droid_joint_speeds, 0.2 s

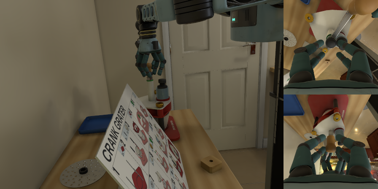R joints 113 60 -125 107 -55 53 30, 460 -170 269, 1 53 -85, -100 2 0, 23, tips 19 -20 131, 19 20 131, -19 21 131, -19 -20 131. L joints 84 7 -86 82 -97 92 -72, 451 -49 257, 0 0 -100, -84 -54 0, 32, tips 18 24 131, 19 -24 131, -19 -24 131, -19 24 131. Torso joints 811. Base. Camera 485 810 414, 2 -96 -27, -99 1 -10

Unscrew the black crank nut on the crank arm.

[0.00, 0.00, 0.00, 0.00, 0.00, 0.00, 0.00, 0.79, 0.000, 0.000, 0.000, 0.000, 0.000, 0.000, 0.000, 0.000, 0.000, 0.000, 0.000, 0.000, 0.06, -0.03, -0.06, -0.18, 0.08, -0.05, -2.23, 0.71, 0.000, 0.000, 0.000, 0.000, 0.000, 0.000, 0.000, 0.000, 0.000, 0.000, 0.000, 0.000, 0.000, 0.000, 0.000, 0.00]
